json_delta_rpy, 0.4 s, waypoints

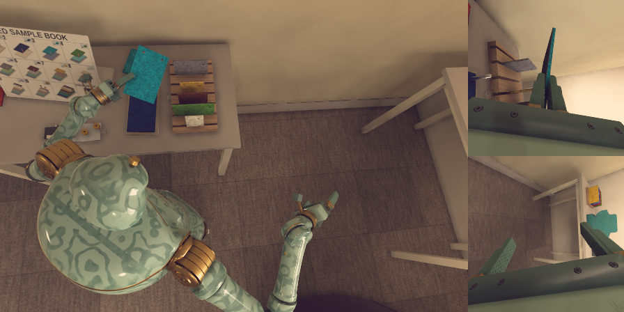R 478 -488 204, 82 -21 -53, 46 -30 84, 110. L 438 372 188, 98 -21 1, -9 -38 92, 7. Base. Camera 166 -213 1102, 27 8 -96, 59 -80 10

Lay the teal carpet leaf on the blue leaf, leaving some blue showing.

{"right": {"position": {"x": 0.0, "y": -0.1, "z": -0.1}}, "left": {"position": {"x": -70.0, "y": -6.8, "z": -80.9}, "rotation": {"roll": -20.0, "pitch": 4.1, "yaw": 13.0}, "grip": 0.00}, "base": {"forward": -0.1, "left": 0.1, "turn_left": 0.0}}
